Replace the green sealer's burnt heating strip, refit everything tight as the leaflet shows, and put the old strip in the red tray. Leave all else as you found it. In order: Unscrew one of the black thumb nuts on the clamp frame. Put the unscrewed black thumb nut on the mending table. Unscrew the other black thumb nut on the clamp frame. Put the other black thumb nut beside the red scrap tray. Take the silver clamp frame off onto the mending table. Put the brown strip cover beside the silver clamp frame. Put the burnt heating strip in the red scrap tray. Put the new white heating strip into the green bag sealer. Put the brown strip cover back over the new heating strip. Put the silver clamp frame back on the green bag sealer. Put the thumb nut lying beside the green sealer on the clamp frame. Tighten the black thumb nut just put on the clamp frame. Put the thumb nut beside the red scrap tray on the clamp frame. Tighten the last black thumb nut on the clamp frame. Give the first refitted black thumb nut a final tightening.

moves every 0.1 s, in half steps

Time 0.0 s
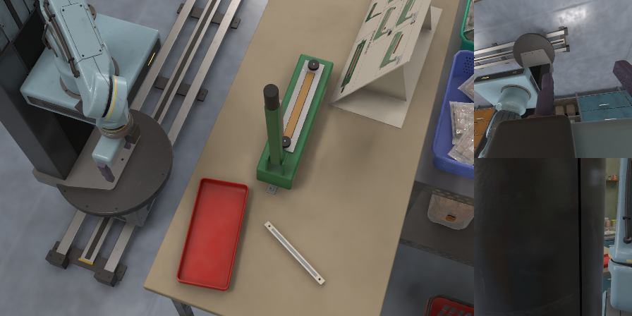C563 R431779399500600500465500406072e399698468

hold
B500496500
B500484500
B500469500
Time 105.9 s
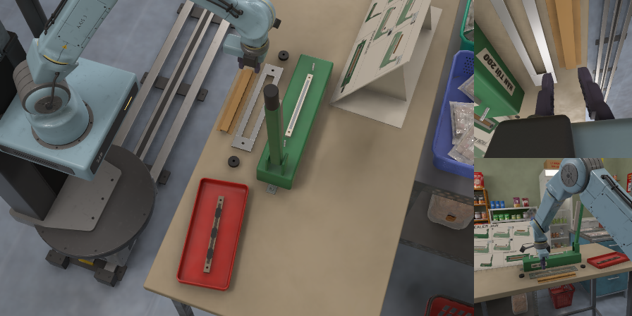C563 R501813474500600500406500535031e432718477

R489526506
R497512502
hold
R500500500
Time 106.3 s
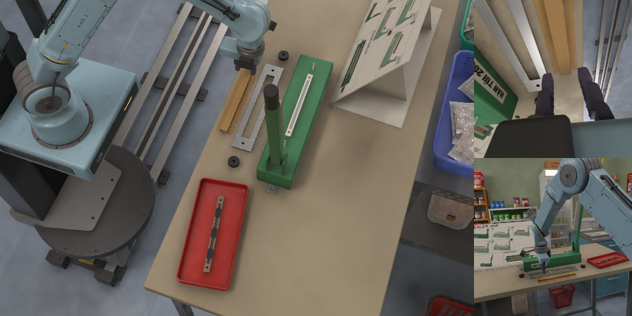C563 R499817475500600500406500535031e433718477

hold
R497506492
R494516482
R490526475
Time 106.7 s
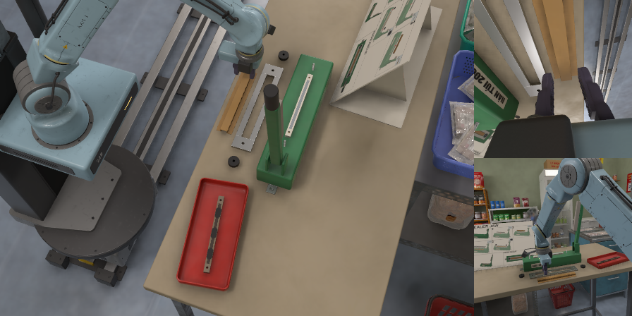C563 R498819472500600500406500535031e433718477

R489534470
R492536476
R496534488500500500493
R496522498
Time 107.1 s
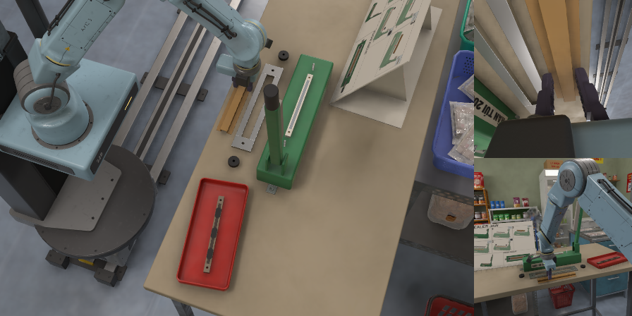C563 R497827468500600500406500535024e436720475

R491510502
R491502502
hold
hold
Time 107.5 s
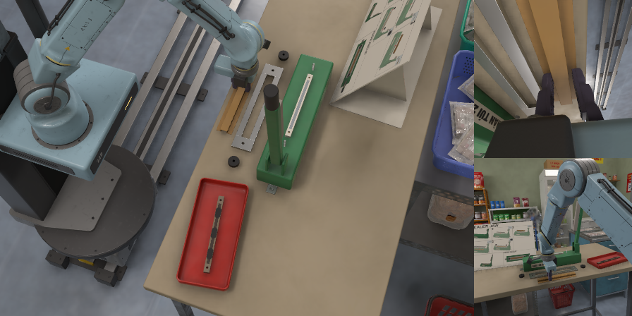C563 R496827469500600500406500535024e436720475

R500500500500500500491
hold
hold
hold
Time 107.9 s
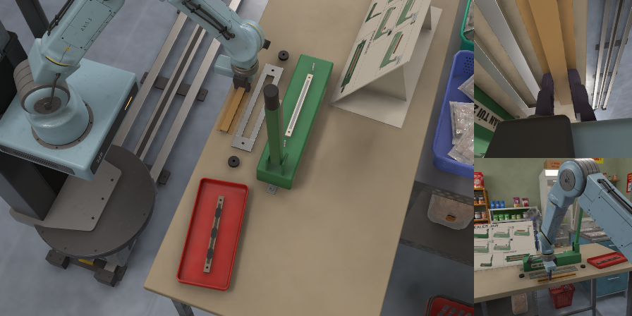C563 R496827469500600500406500535019e436720475

hold
R500500500500500500495
hold
hold
R504478499
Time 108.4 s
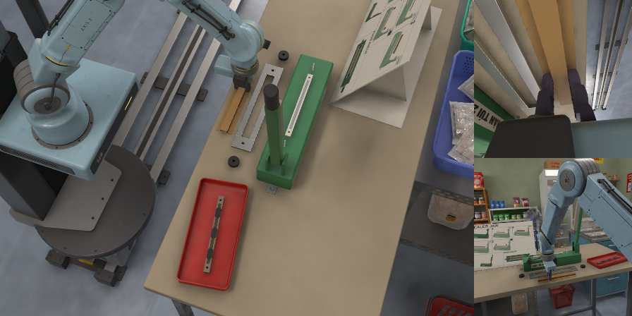C563 R496827469500600500406500535019e436720475

R513454495
R539444485498500501500
R569446474
R591448467497500502500
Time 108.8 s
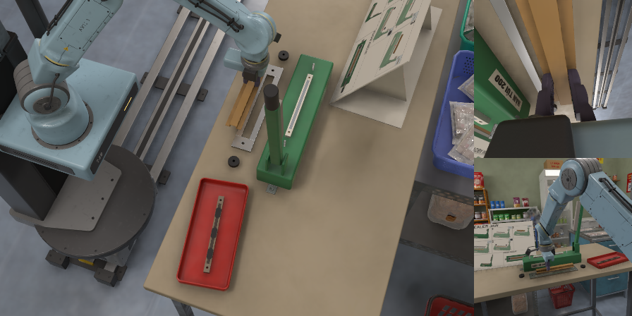C563 R502818466500600500406500535019e436720473

R600444462496500501500
R600448465
R594452464497500500500
R578472470
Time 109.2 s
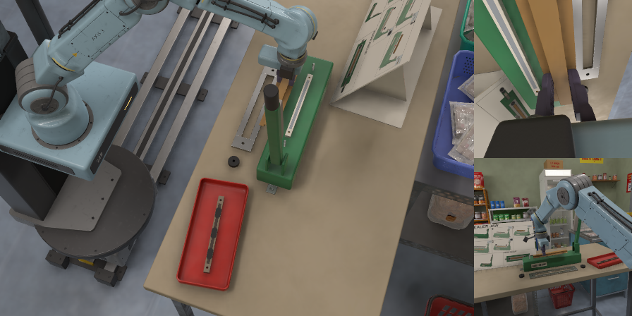C563 R525804458498600497406500535019e448731469

R560494479497500500500
R539516488
R519532492
R508526497
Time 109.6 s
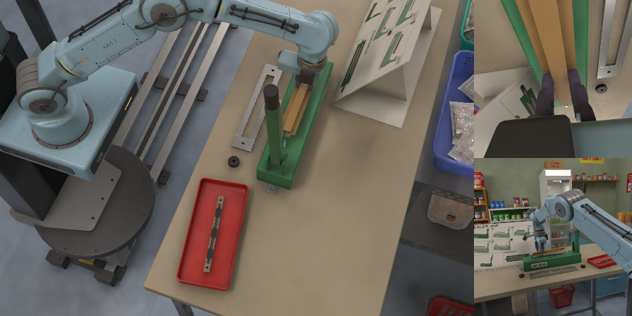C563 R534807454498600496406500535019e455740466

R502510499
hold
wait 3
R500500503
R500504503
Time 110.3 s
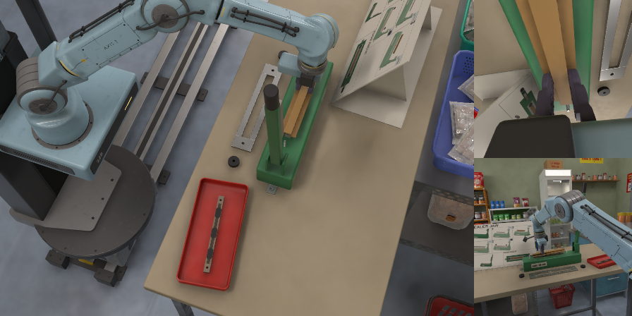C563 R534808454499600496406500535019e456740466

R498506501
R500508500
R500508500
R500510500
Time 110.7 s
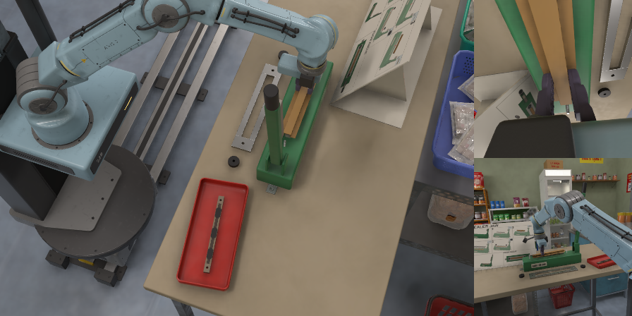C563 R534810454498600496406500535019e456740466

R500510500
R500508500502500499500
R500506500504500499500
R500506500504500499500
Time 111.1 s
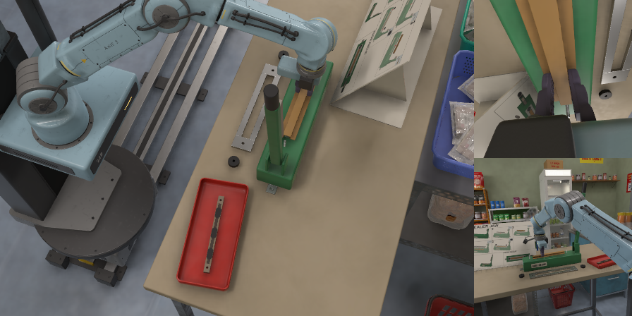C563 R534811454499600497406500535019e456740466

R501508502506500498500
R500508503
hold
hold
R500500500
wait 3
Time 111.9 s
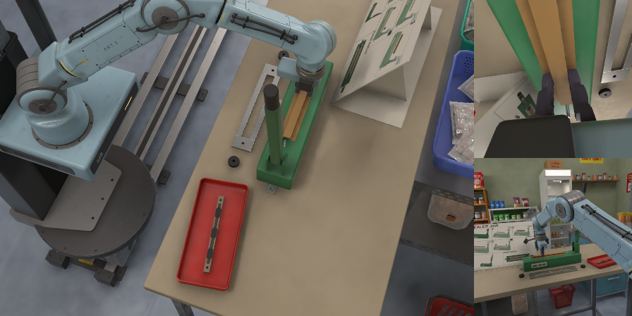C563 R534812455500600500406500535019e456740465

R500500500500500500510
R500500500500500500505
hold
hold
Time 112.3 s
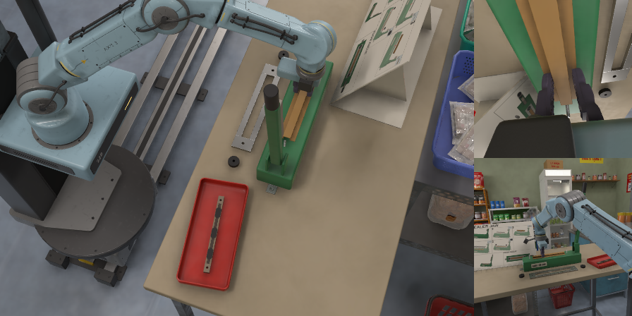C563 R534812455500600500406500535024e456740465

R503500500500500500508
R504502499
R506500498
R503480500
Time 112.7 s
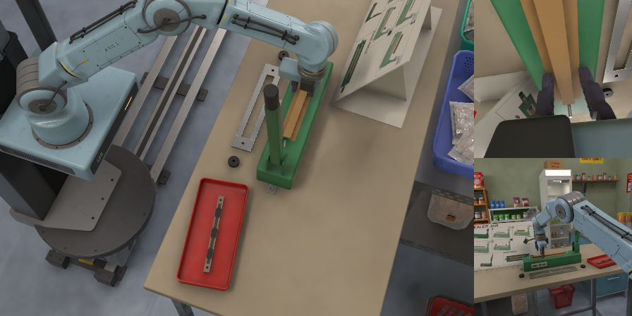C563 R535811454500600500406500535032e457741465

R495464504500500500508
R480468513
R465484527500500500517
R443498544
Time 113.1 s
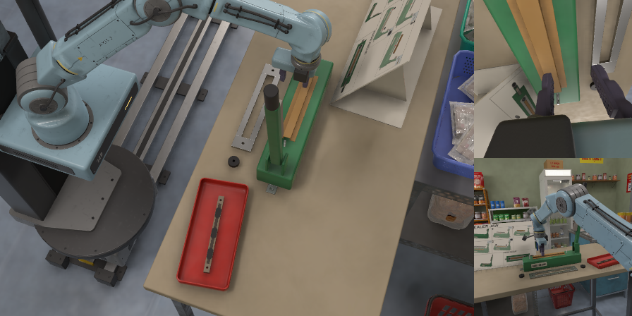C563 R530806459500600500406500535052e452735467

R429514553500500500518
R437534547
R455548533
R474548518
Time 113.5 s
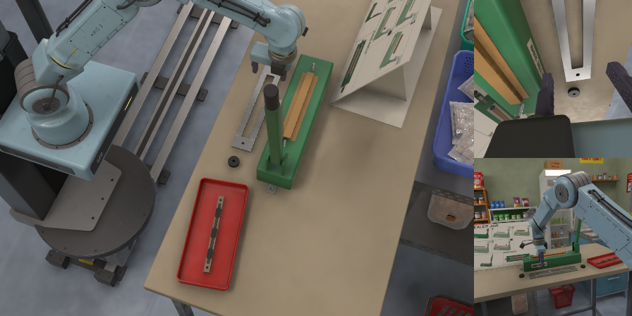C563 R518814468500600500406500535064e444727473

R489538509
R498524501
hold
hold
hold
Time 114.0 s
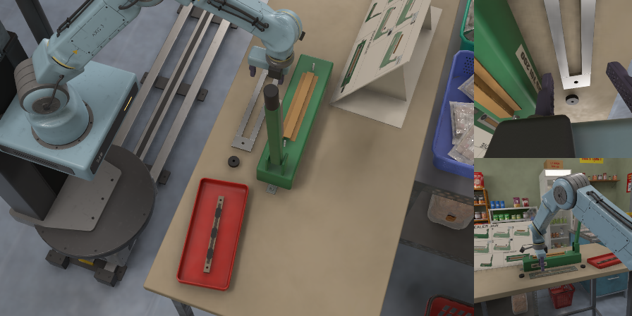C563 R517818468500600500406500535064e445729474

R495504487
R488508471
R483514452
R480518442
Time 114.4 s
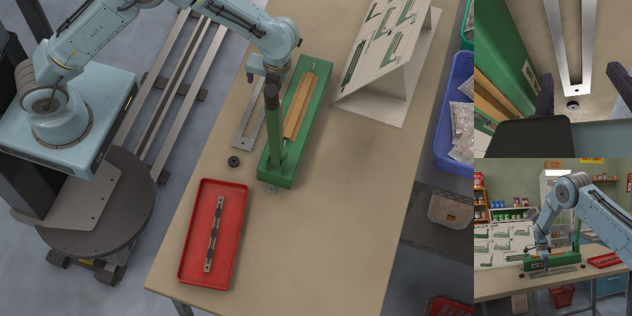C563 R515820462500600500406500535064e445727472

R481524446
R484528460
R490530477
R494526489500500500492
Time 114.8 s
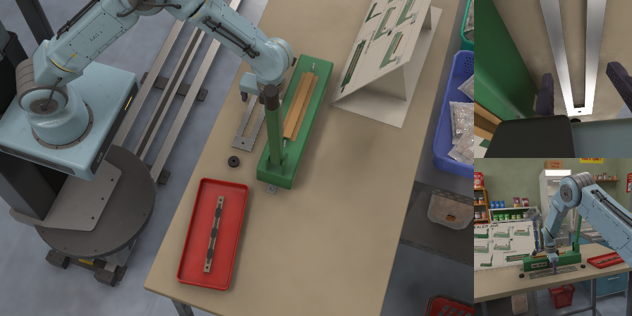C563 R511826453500600500406500535064e446727467

R494516499
R493504501
R494500502
hold
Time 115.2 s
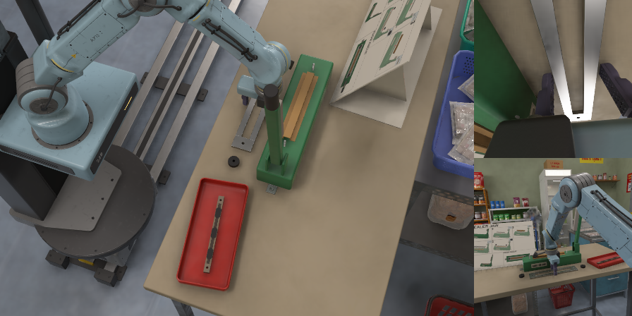C563 R510828453500600500406500535056e446728467

hold
R500500500498500501489
hold
hold
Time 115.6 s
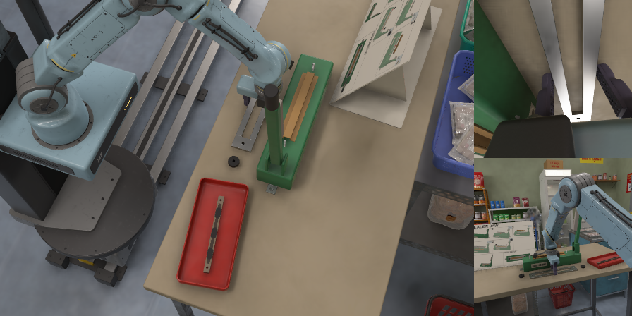C563 R510828453500600500406500535052e446728468

hold
hold
R500500500500500500490
hold
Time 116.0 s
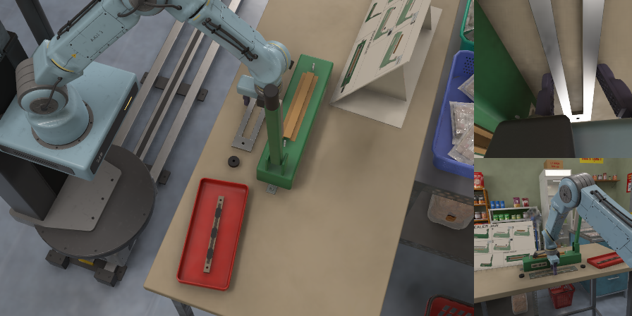C563 R510828453500600500406500535051e446728468

hold
R503476500
R506452498
R518430494
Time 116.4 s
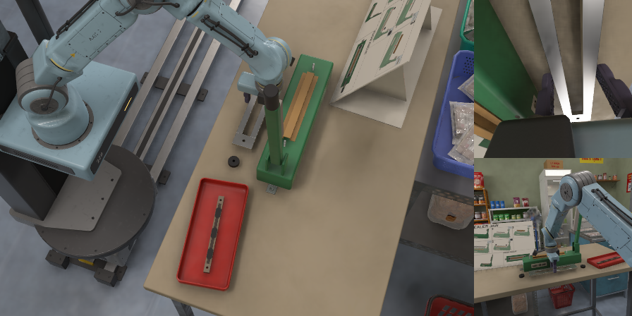C563 R510823453500600499406500535051e444726467

R536422487
R561426478
R582436469
R585454466
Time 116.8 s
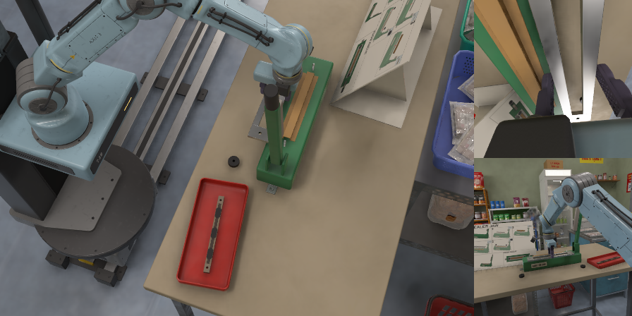C563 R523807448500600500406500535051e447729464

R575470472502500499500
R551494481
R527512489
R510512497
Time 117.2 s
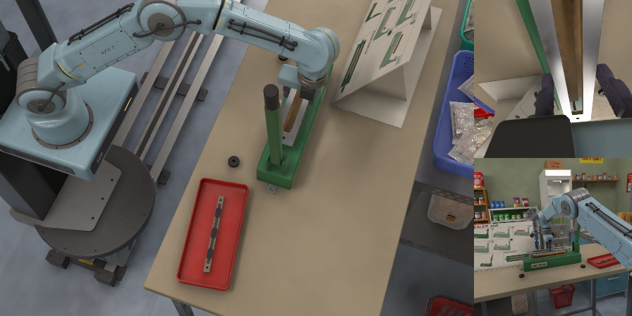C563 R534805444500600500406500535051e456738459

hold
R500500500
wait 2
R498498501
hold
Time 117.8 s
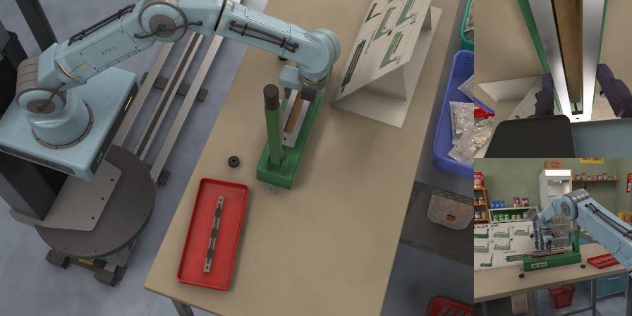C563 R535805444500600500406500535051e456739459

R500502503
R500508503
R500510500
R499510498
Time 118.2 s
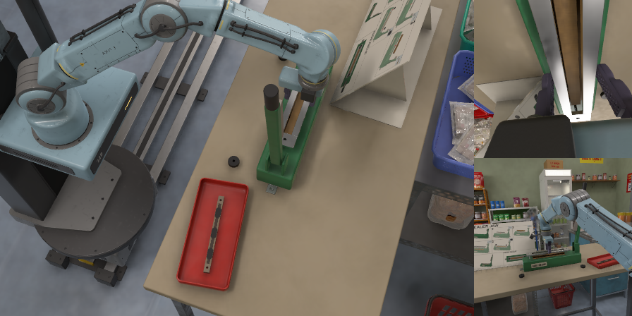C563 R535807444500600500406500535051e456739459

R500510500
R500510500
R500510500
R498510501
